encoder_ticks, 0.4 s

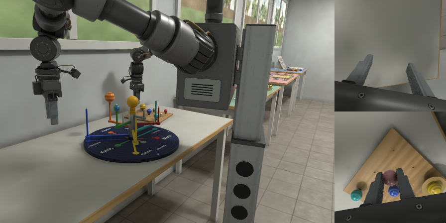R joints 98 48 -118 82 -68 8 -104, 554 -443 104, 1 0 -100, 76 -65 1, 25. L joints 125 48 -131 114 -69 16 -159, 473 371 231, 0 0 -100, -77 64 0, 65. Torso joints 720. Base. Camera -93 995 469, 28 -92 -26, -95 -30 3
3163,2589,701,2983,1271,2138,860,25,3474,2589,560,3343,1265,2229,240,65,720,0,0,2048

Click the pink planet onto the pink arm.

3232,2538,723,3213,1233,2122,1128,14,3475,2590,560,3343,1264,2230,240,65,719,0,0,2048
